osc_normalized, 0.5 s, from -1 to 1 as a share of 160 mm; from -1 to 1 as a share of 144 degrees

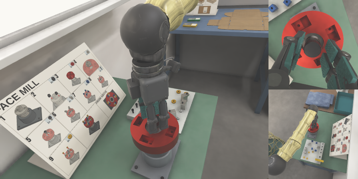R 741 135 184, 0 0 -100, -55 83 0, 43. Base. Camera 658 434 522, 30 -73 -61, -95 -28 -14

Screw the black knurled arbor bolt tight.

[0.000, 0.004, -0.004, -0.002, 0.000, 0.000, 0.95, 0.000, 0.000, 0.000]
